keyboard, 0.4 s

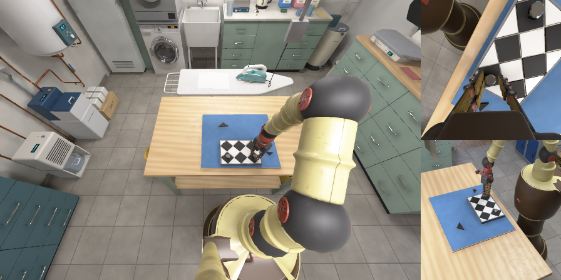R 287 859 403, 0 100 0, -57 0 82, 36. Base. Camera 1809, 0 86 51, 100 0 0

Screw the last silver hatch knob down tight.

> q19 x20
